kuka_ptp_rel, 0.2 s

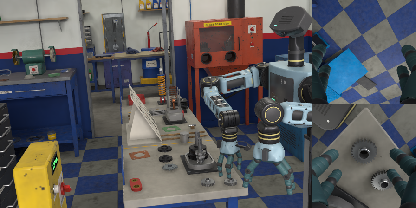R joints 84 6 -102 96 82 -78 48, 369 59 858, 0 0 -100, 73 68 0, 74, tips 18 -45 131, 19 45 131, -19 46 131, -19 -45 131. L joints 66 88 -58 97 -90 98 149, 413 491 1001, 0 0 -100, -77 64 0, 110, tips 19 63 131, 19 -63 131, -19 -63 131, -19 63 131. Torso joints 692. Base. Camera 890 1454 1517, -16 -96 -24, -98 18 -7

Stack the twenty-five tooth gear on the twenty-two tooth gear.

R: PTP_REL {A1 -0.83, A2 -0.01, A3 -0.56, A4 -0.42, A5 -0.80, A6 0.81, A7 -0.15}
R: GRIP(56.2)
R: SET_thumb({thumb_x 0.0, thumb_y 1.0, thumb_z 0.0})
R: SET_index({index_x 0.0, index_y -2.2, index_z 0.0})
R: SET_middle({middle_x 0.0, middle_y -3.4, middle_z 0.0})
R: SET_ring({ring_x 0.0, ring_y 2.2, ring_z 0.1})
L: GRIP(110.3)
